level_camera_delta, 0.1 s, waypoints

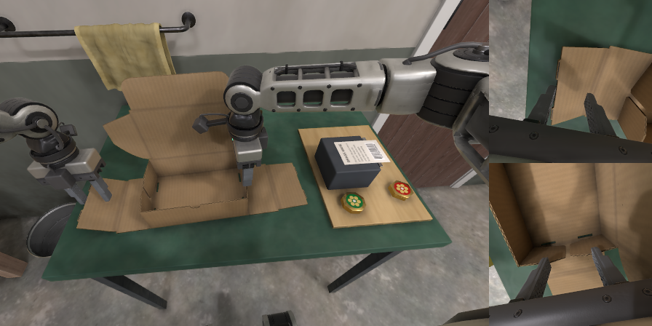R 0 404 324, -1 100 2, -18 -2 98, 64. L -350 439 269, 7 99 -13, 99 -5 11, 45. Base. Head -8 50. Camera 486, 0 76 65, 100 0 0

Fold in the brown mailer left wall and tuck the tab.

R501513497498499499501 L516480502518495475499 B500500500 E503499
